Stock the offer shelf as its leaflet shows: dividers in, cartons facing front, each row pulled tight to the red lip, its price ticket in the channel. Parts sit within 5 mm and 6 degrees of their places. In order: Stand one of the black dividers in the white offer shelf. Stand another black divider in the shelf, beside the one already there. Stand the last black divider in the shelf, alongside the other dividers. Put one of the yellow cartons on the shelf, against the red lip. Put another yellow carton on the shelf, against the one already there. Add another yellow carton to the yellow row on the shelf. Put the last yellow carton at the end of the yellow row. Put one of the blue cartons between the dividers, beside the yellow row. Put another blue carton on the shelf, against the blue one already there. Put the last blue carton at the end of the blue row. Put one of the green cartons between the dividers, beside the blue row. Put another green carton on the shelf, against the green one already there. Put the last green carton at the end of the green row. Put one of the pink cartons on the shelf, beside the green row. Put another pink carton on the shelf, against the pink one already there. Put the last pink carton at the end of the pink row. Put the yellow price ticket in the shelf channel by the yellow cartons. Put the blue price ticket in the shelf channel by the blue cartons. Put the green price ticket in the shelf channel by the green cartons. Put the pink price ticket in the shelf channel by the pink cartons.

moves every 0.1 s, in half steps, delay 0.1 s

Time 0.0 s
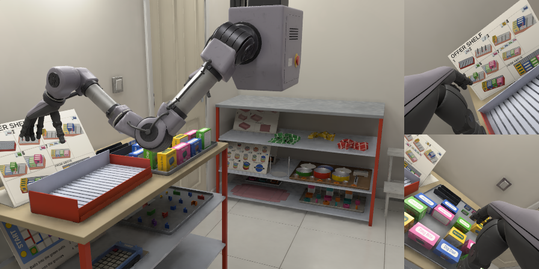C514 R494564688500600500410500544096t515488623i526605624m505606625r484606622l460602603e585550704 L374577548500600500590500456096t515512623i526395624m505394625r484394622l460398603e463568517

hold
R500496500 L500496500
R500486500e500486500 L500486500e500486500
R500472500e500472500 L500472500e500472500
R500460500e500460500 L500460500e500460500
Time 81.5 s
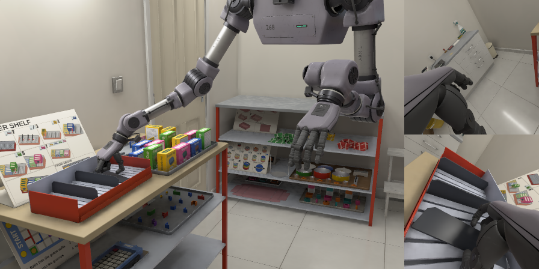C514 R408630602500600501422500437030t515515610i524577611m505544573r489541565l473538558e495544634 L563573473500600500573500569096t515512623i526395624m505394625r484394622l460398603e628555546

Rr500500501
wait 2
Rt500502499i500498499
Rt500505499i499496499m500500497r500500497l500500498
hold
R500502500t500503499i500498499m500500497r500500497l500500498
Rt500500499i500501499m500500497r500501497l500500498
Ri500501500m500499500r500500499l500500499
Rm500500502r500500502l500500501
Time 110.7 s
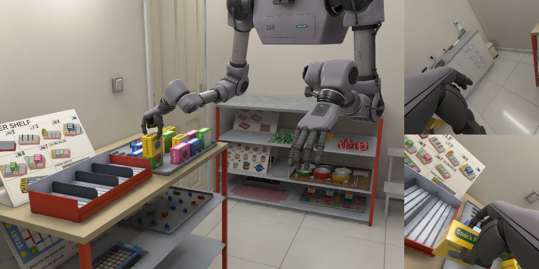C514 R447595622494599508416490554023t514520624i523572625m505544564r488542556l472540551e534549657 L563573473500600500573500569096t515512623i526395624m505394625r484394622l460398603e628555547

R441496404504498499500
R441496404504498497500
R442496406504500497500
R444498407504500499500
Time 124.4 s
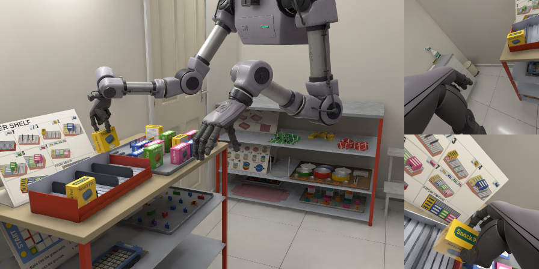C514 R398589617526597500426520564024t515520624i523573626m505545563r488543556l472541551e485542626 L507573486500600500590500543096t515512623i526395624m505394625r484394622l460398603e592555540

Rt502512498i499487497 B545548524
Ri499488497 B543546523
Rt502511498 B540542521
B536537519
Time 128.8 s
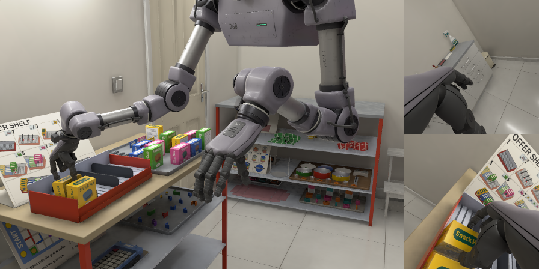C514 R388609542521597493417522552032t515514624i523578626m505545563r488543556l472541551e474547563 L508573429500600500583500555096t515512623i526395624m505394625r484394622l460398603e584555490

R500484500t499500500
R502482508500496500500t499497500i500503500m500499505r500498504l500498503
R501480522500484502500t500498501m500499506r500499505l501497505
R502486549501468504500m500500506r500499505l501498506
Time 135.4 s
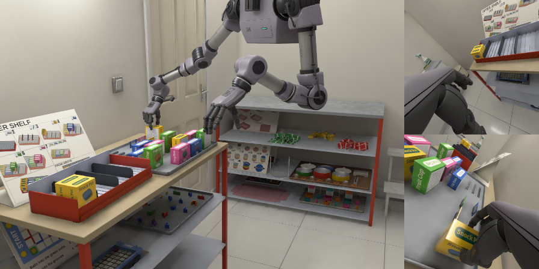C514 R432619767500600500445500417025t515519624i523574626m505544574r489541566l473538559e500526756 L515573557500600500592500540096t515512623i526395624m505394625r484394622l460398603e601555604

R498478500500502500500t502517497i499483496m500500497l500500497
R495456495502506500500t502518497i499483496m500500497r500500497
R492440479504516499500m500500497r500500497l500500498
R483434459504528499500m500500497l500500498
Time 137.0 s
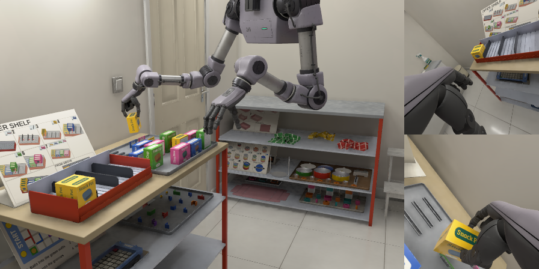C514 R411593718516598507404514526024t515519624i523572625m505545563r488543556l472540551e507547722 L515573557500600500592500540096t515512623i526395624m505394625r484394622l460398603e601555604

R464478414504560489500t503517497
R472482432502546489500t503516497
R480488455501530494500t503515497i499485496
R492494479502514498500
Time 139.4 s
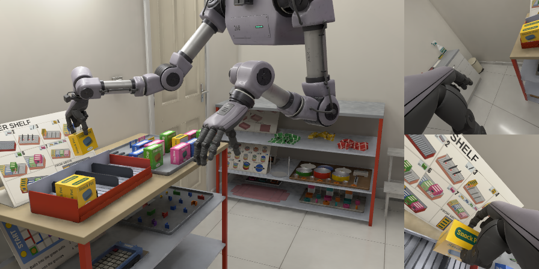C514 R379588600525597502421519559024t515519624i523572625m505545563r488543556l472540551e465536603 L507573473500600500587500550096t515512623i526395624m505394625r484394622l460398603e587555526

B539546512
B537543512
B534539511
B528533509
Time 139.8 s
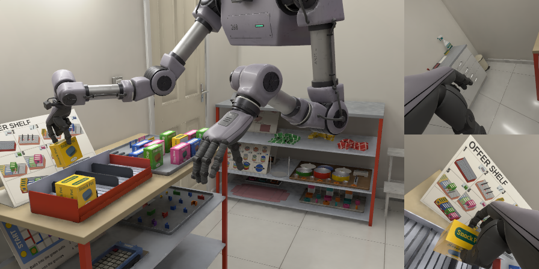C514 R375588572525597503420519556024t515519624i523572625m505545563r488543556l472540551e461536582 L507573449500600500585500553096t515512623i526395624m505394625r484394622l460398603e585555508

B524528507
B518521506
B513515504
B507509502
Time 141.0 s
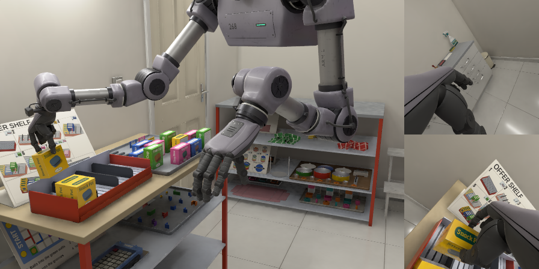C514 R372589548526597504418520554024t516519624i523572625m505545563r488543556l472540551e458536560 L507573429500600500584500555096t515512623i526395624m505394625r484394622l460398603e584555490

R513550485502498498500
R512550487502498498500
R503538487
R502528489
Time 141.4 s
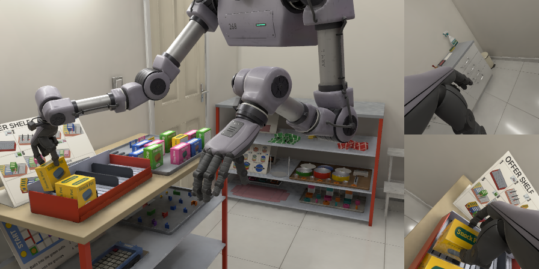C514 R375599545527596505418521553024t516519624i523572625m505545563r488543556l472540551e458536558 L507573429500600500584500555096t515512623i526395624m505394625r484394622l460398603e584555490

R502530502491500506500t501516497
R509542512481500508500
R516546517481500508500
R514538509487500507500t502512498i499488498
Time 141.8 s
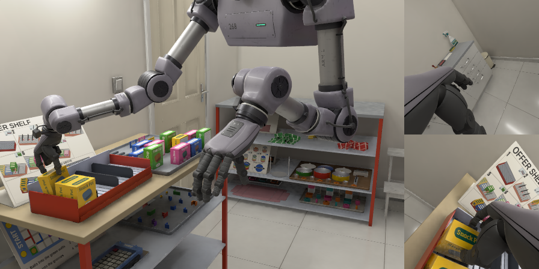C514 R376606546524597497417522551024t515519624i523572625m505545563r488543556l472540551e460538560 L507573429500600500584500555096t515512623i526395624m505394625r484394622l460398603e584555490

R509520502t501504499i500496499
R504506499t501500500i500501500
R502502500498500500500t500499500
Rt500499500
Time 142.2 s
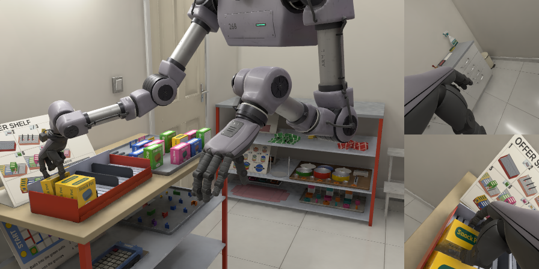C514 R377610546522597493417522551026t515518624i523574626m505545563r488543556l472540551e464542563 L507573429500600500584500555096t515512623i526395624m505394625r484394622l460398603e584555490

Rt500499500i500501500
Rt500497500i500503500
Rt500496500i500504500
Rt500495500
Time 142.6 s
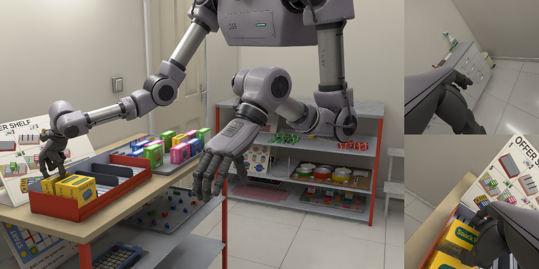C514 R377610546522597493417522550028t515517624i523576626m505545563r488543556l472540551e464542563 L507573429500600500584500555096t515512623i526395624m505394625r484394622l460398603e584555490

R500496500i500501500
R500492500t501496500
R500488500
R502482500
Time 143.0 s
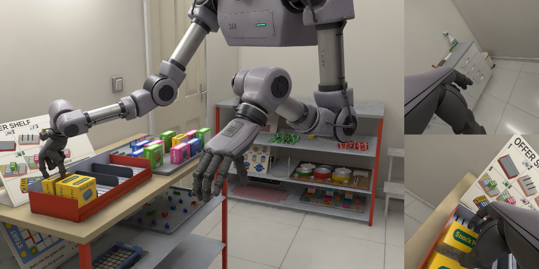C514 R377609546522597493417522550034t516512624i523577626m505545563r488543556l472540551e464542564 L507573429500600500584500555096t515512623i526395624m505394625r484394622l460398603e584555490

R503478505500494500500
R507472515500482500500t500501500m500499503r500499502l500499502
R517478531500462502500t499503500m500500506r500499505l500499504
R525488552500438502500m500500506r500499505l500499504
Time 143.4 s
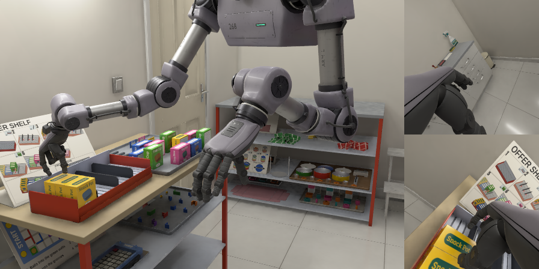C514 R379603550522598496410521538033t516513624i523577626m505544566r488542558l472539553e468545570 L507573429500600500584500555096t515512623i526395624m505394625r484394622l460398603e584555490

R532500565500424502500m500500506r500499506l500499505
R533500569498418502500m500499505r500499505l500499504
R535500568498418502500m500499504r500499504l500499504
R535498568496418503500m500500503
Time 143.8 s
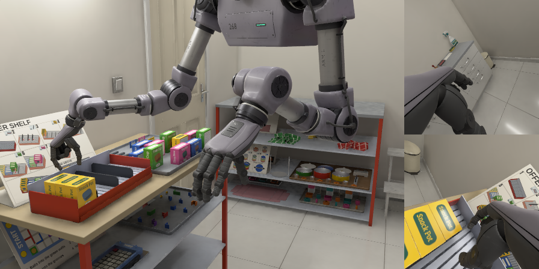C514 R385603562519598507403520489031t515514624i523577626m505543572r489541564l473538558e475549586 L507573429500600500584500555096t515512623i526395624m505394625r484394622l460398603e584555490

R535500568496418501500i500501500
R535500570496416501500r500500501
R535500568496418501500
R535500570494420501500
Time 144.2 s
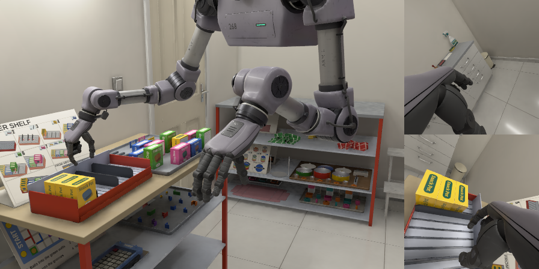C514 R392603577511598515426518436031t515514624i523578626m505544574r489540566l473538560e479544613 L507573429500600500584500555096t515512623i526395624m505394625r484394622l460398603e584555490

R535500572494418499500
R534500573496418499500
R533498571496418499500
R534498573495418497500
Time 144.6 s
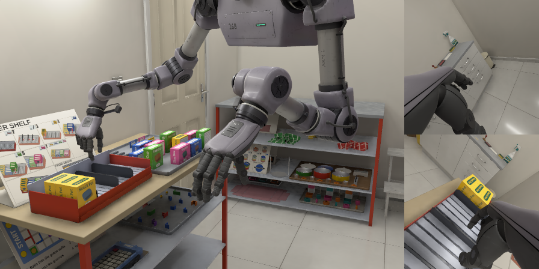C514 R400603594499599516483516403031t515514624i523578626m505544574r489540566l473538560e475528635 L507573429500600500584500555096t515512623i526395624m505394625r484394622l460398603e584555490

R534500575495418497500
R534500573497420496500
R534500575497418496500
R532500573497418495500
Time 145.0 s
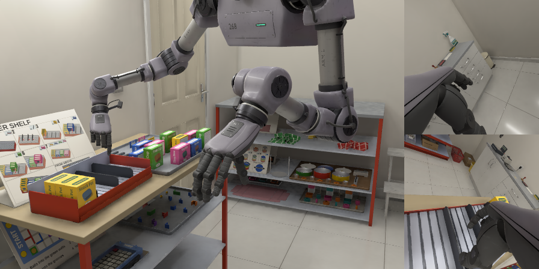C514 R407603609491599511542513410031t515514624i523578626m505544574r489540566l473538560e471522638 L507573429500600500584500555096t515512623i526395624m505394625r484394622l460398603e584555490

R532500573499418494500
R534500573501418496500
R531504563501428496500
R522512547501450496500
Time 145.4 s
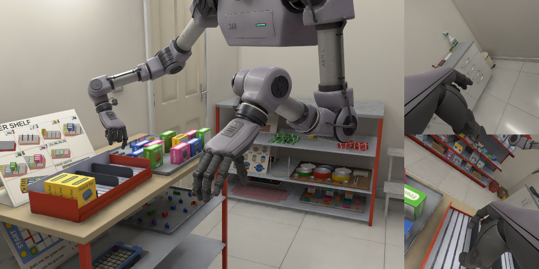C514 R413603621489599505581511443031t515514624i523578626m505544574r489540566l473538560e469522637 L507573429500600500584500555096t515512623i526395624m505394625r484394622l460398603e584555490

R512514528502470498500
hold
hold
R500500500
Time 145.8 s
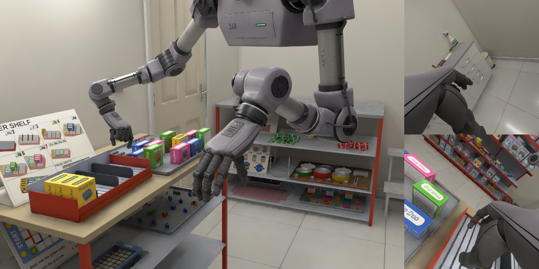C514 R415605626490599503591511459031t515514624i523578626m505544574r489540566l473538560e469524635 L507573429500600500584500555096t515512623i526395624m505394625r484394622l460398603e584555490

hold
B497498499
B490495496
B479489492
B467484487
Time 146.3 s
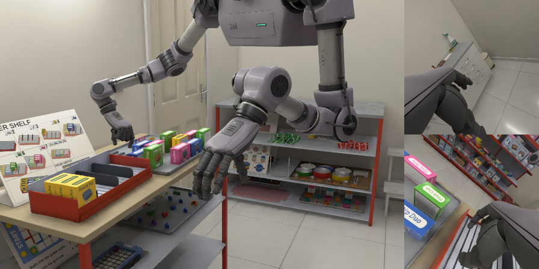C514 R417605630490599503590511459031t515514624i523578626m505544574r489540566l473538560e471524637 L508573432500600500584500554096t515512623i526395624m505394625r484394622l460398603e584555492

B457479484
B449475481
B445472479
B441471477
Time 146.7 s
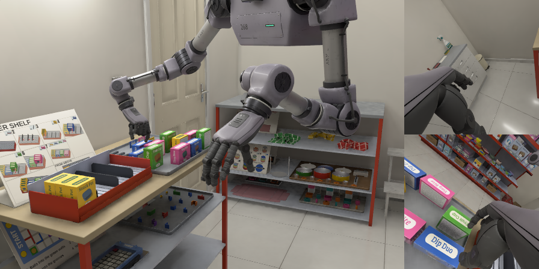C514 R435605658490599504588511453031t515514624i523578626m505544574r489540566l473538560e490524664 L514573455500600500587500549096t515512623i526395624m505394625r484394622l460398603e595555512

B442472477
B444473478
B446473479
B453477482
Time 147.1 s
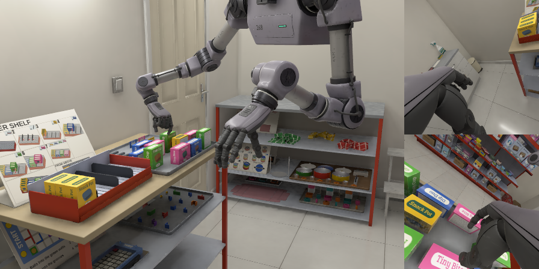C514 R457605689490599505585511448031t515514624i523578626m505544574r489540566l473538560e512524690 L523573481500600500590500544096t515512623i526395624m505394625r484394622l460398603e607555532

B460480485
B471486489
B481490492
hold
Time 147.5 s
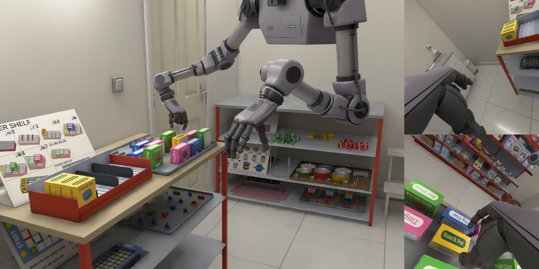C514 R471605706491599505583511445031t515514624i523578626m505544574r489540566l473538560e526524705 L529573496500600500592500540096t515512623i526395624m505394625r484394622l460398603e614555543

hold
hold
hold
hold
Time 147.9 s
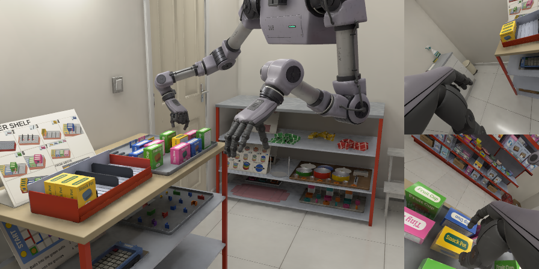C514 R470605705491599505583511444031t515514624i523578626m505544574r489540566l473538560e526524705 L528573495500600500592500540096t515512623i526395624m505394625r484394622l460398603e614555543

hold
R501526504
R503552505
R502562502
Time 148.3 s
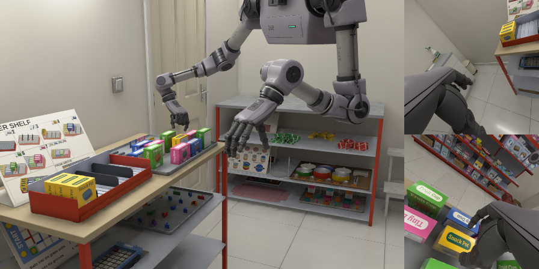C514 R471611706491599505582510444031t515514624i523578626m505544574r489540566l473538560e524527701 L528573495500600500592500540096t515512623i526395624m505394625r484394622l460398603e614555543

R502556502t500502500i500498500
R500536502t500505500i499495500
R502516500500498500500
R500504500t500504500i499495500
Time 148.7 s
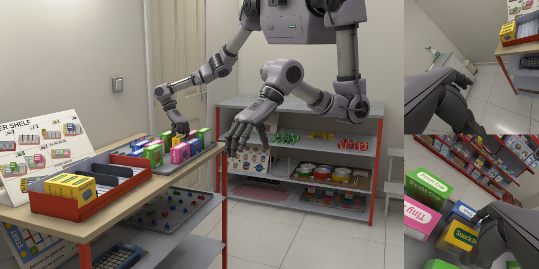C514 R471619706491599504583510445026t515518624i523575626m505544574r489540566l473538560e521532694 L528573495500600500592500540096t515512623i526395624m505394625r484394622l460398603e614555543

R500504500t500499500i500499500
Rt501506500i500493499m500500499r500500499l500500499
Rt501513498i499487497m500500497r500500497l500500497
Rt502518497i499483496
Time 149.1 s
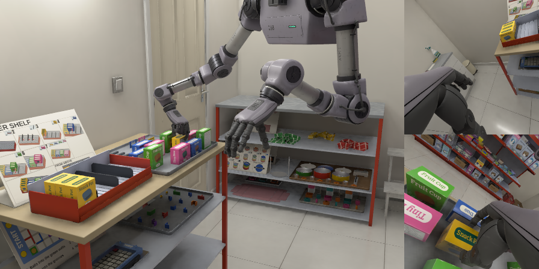C514 R471619706491599504583510445025t515518624i523573626m505544574r489540566l473538559e521532693 L528573495500600500592500540096t515512623i526395624m505394625r484394622l460398603e614555543

Rm500500497r500500497
Rt502518497i499483496m500500497r500500497l500500498
Rt502518496m500500497l500500498
Rm500500497r500500497l500500498
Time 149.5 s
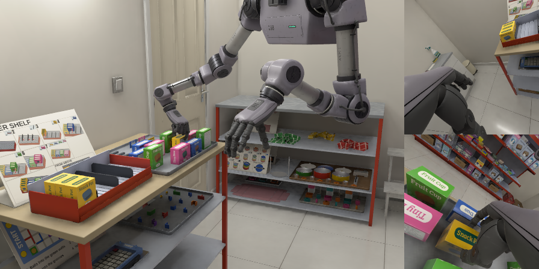C514 R471619706491599504583510445023t514520624i523572625m505544570r489540562l473538556e521532693 L528573495500600500592500540096t515512623i526395624m505394625r484394622l460398603e614555543

R498500500m500500497r500500497l500500498
hold
Rt503516497m500500497r500501497l500501498
hold
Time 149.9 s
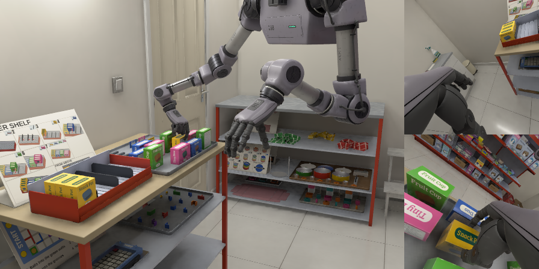C514 R471619706491599504583510445023t513520624i523573625m505544566r489540558l473538554e520532693 L528573495500600500592500540096t515512623i526395624m505394625r484394622l460398603e614555543

hold
R500478500t504515497i499484496m500501498r500501499l500501498
R500450500500502502500r500502499
R498420500500504502500l500501499
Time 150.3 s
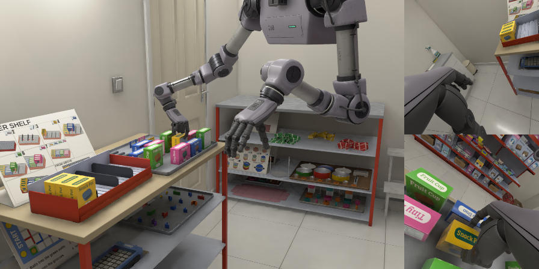C514 R471616706490599504583510445023t514520624i523573625m505544564r488542556l472539552e521531695 L528573495500600500592500540096t515512623i526395624m505394625r484394622l460398603e614555543

R495406495500510500500
R483408479498528500500t502516497l500501500
R472426463498546502500
R465456452499560504500
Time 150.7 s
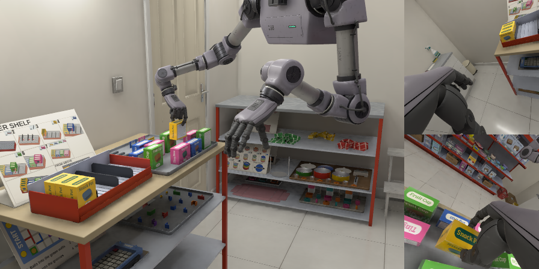C514 R468597702490599507571513430024t514520624i523573625m505545563r488543556l472540551e526515712 L528573495500600500592500540096t515512623i526395624m505394625r484394622l460398603e614555543

R462478447499566504500
R460490447499568504500
R460492447501568506500
R461492449501566506500
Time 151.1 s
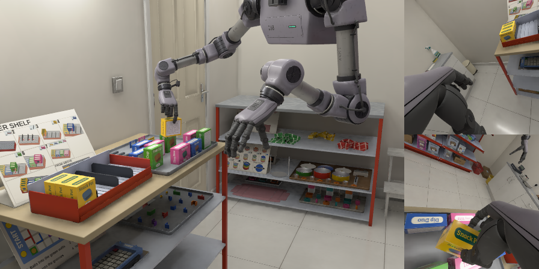C514 R461593692491599512535515407024t514520624i523573625m505545563r488543556l472540551e527511715 L528573495500600500592500540096t515512623i526395624m505394625r484394622l460398603e614555543

R459492449501566506500
R459494449503566505500
R458494447505568505500
R458492445505568503500
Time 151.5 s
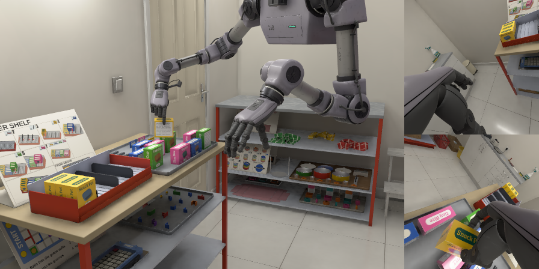C514 R453592682496598519488518402024t514520624i523573625m505545563r488543556l472540551e529512715 L528573495500600500592500540096t515512623i526395624m505394625r484394622l460398603e614555543

R458492447503566504500
R456492448505568503500
R459492449507568503500
R456492446507568503500
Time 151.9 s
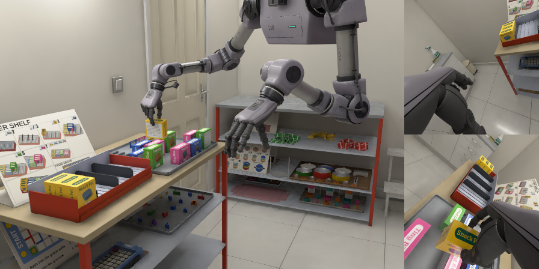C514 R445590671505597522443521420024t514520624i523573625m505545563r488543556l472540551e531525707 L528573495500600500592500540096t515512623i526395624m505394625r484394622l460398603e614555543

R456492448506566501500
R457492450506568501500
R456492448506570499500
R458494447506568499500
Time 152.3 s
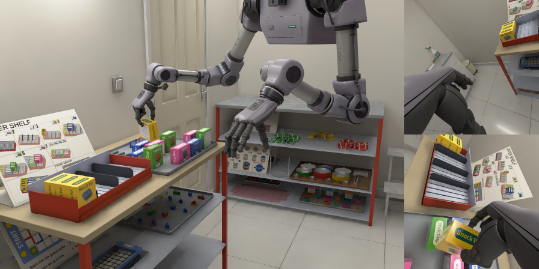C514 R435589659517597519410524463024t514520624i523573625m505545563r488543556l472540551e526543680 L528573495500600500592500540096t515512623i526395624m505394625r484394622l460398603e614555543

R459492451506566499500
R459492449505568497500
R457492450505568495500
R457492450505566495500t504515497
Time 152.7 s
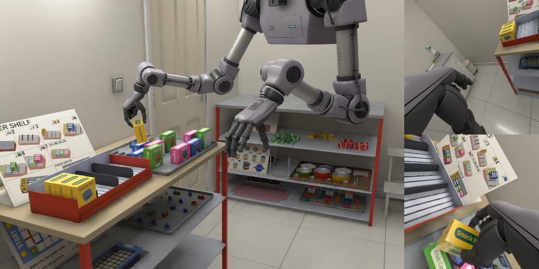C514 R427587648528595511404527510024t514520624i523573625m505545563r488543556l472540551e516546656 L528573495500600500592500540096t515512623i526395624m505394625r484394622l460398603e614555543

R459492451505568495500
R461492451505566495500
R462492453504562497500
R468492462504550497500t502517497i498483496
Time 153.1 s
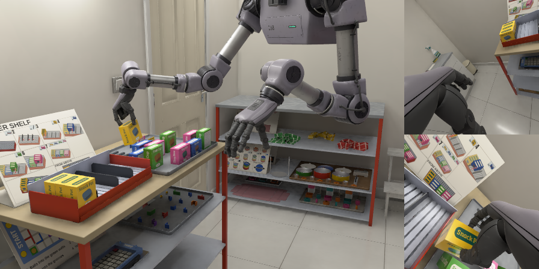C514 R419586638533594498421529553024t516520624i523573625m505545563r488543556l472540551e504539638 L528573495500600500592500540096t515512623i526395624m505394625r484394622l460398603e614555543

R478494474502538498500
R489496488502520498500
hold
R500500498t503515497i499484496
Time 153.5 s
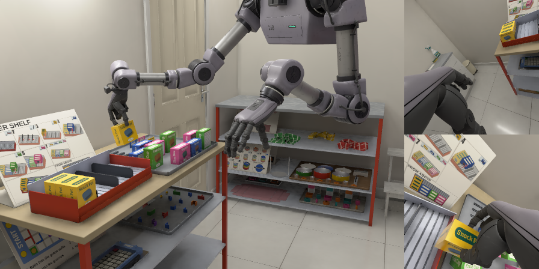C514 R416585634534594493432530567024t515520624i523573626m505545563r488543556l472540551e498533633 L528573495500600500592500540096t515512623i526395624m505394625r484394622l460398603e614555543

R500500500500498502500
hold
R500500500500500500500
hold
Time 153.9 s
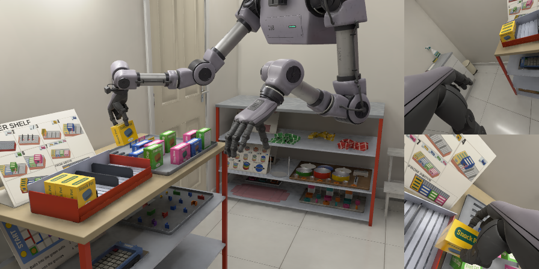C514 R416585634534594493432530567024t515520624i523573626m505545563r488543556l472540551e498534633 L528573495500600500592500540096t515512623i526395624m505394625r484394622l460398603e614555543

hold
B501501500
B506502502
B516506506
B528510511
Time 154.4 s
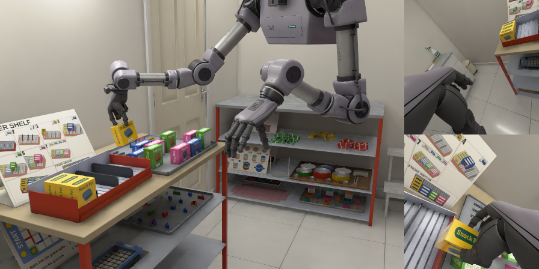C514 R415586632534594493431530567024t515520624i523573626m505545563r488543556l472540551e496534630 L528573494500600500591500540096t515512623i526395624m505394625r484394622l460398603e613555541

B540514515
B548517518
B555520521
B558522522
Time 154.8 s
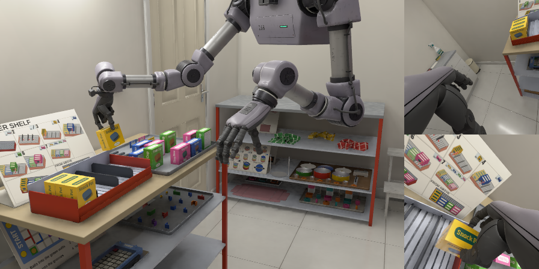C514 R400585611534594495428530563024t515520624i523573626m505545563r488543556l472540551e479533611 L519573478500600500589500545096t515512623i526395624m505394625r484394622l460398603e600555528

B561523523
Rt502514497i499485497 B561523523
B560522523
B554520521
